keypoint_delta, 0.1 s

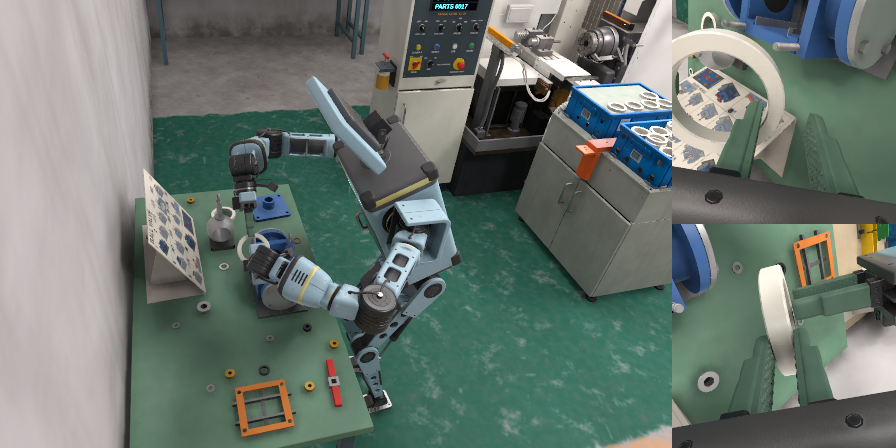R -179 1040 1212, 18 74 -65, 18 -67 -72, 16. L -157 1096 1132, -20 71 67, 19 70 -69, 33. Base. Camera 1357, 5 63 78, 100 -8 0

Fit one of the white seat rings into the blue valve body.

R514489508498505511493531532 L498474509515524448510544463 B500500500
